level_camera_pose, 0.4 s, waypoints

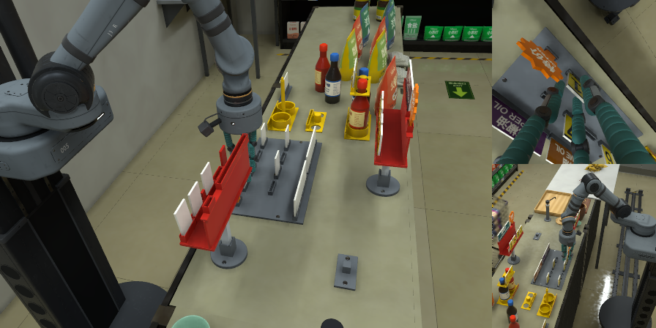R -53 593 761, -1 100 0, -96 -1 28, 31. Base. Camera 649, -5 60 80, 100 9 0
R487648440499600500404499528031 B500500500

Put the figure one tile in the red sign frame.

R487648440499600500404499528000 B500499500
